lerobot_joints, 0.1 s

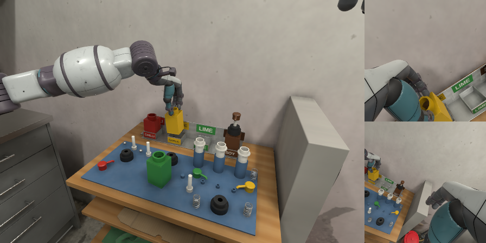R joints 131 70 -52 122 -88 108 -130, 521 -330 509, 0 0 -100, 100 0 0, 119, tips 21 -14 152, 30 130 154, 6 130 155. L joints 102 33 -68 90 45 -75 57, 901 90 167, 10 -8 -99, -99 -4 -10, 32, tips 21 -31 153, 30 -83 154, 6 -84 154. Torso joints 451. Camera 255 -270 472, 80 40 -44, 46 -89 2
{"right_j1.pos": 130.7, "right_j2.pos": 69.7, "right_j3.pos": -52.5, "right_j4.pos": 121.9, "right_j5.pos": -87.8, "right_j6.pos": 107.9, "right_j7.pos": -129.9, "right_grip.pos": 100, "right_thumb_x.pos": 21.3, "right_thumb_y.pos": -13.6, "right_thumb_z.pos": 151.9, "right_index_x.pos": 29.9, "right_index_y.pos": 129.6, "right_index_z.pos": 153.6, "right_middle_x.pos": 5.8, "right_middle_y.pos": 130.3, "right_middle_z.pos": 154.5, "left_j1.pos": 101.5, "left_j2.pos": 33.5, "left_j3.pos": -68.2, "left_j4.pos": 90.4, "left_j5.pos": 45.1, "left_j6.pos": -75.4, "left_j7.pos": 57.4, "left_grip.pos": 27, "left_thumb_x.pos": 21.4, "left_thumb_y.pos": -31.5, "left_thumb_z.pos": 153.3, "left_index_x.pos": 29.9, "left_index_y.pos": -82.8, "left_index_z.pos": 154.4, "left_middle_x.pos": 5.8, "left_middle_y.pos": -84.1, "left_middle_z.pos": 154.3, "t1.pos": 450.6}

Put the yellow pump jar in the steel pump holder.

{"right_j1.pos": 130.8, "right_j2.pos": 69.7, "right_j3.pos": -52.4, "right_j4.pos": 122.0, "right_j5.pos": -87.7, "right_j6.pos": 107.9, "right_j7.pos": -129.8, "right_grip.pos": 100, "right_thumb_x.pos": 21.2, "right_thumb_y.pos": -13.5, "right_thumb_z.pos": 151.9, "right_index_x.pos": 30.0, "right_index_y.pos": 129.5, "right_index_z.pos": 153.6, "right_middle_x.pos": 5.7, "right_middle_y.pos": 130.2, "right_middle_z.pos": 154.5, "left_j1.pos": 100.6, "left_j2.pos": 33.0, "left_j3.pos": -68.2, "left_j4.pos": 89.1, "left_j5.pos": 43.9, "left_j6.pos": -73.4, "left_j7.pos": 57.5, "left_grip.pos": 14, "left_thumb_x.pos": 23.4, "left_thumb_y.pos": -51.3, "left_thumb_z.pos": 148.3, "left_index_x.pos": 29.3, "left_index_y.pos": -70.1, "left_index_z.pos": 150.9, "left_middle_x.pos": 6.2, "left_middle_y.pos": -77.4, "left_middle_z.pos": 152.2, "t1.pos": 450.8}
